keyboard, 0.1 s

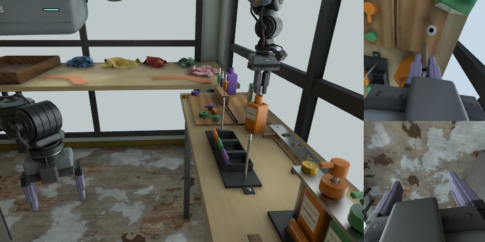R -297 413 471, 0 100 0, -93 0 -37, 94. L 278 243 836, 0 100 0, 100 0 7, 15. Base. Camera 1163, 0 40 92, 100 -1 0

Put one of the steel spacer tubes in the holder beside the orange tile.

L> a3 r15 s3 x6
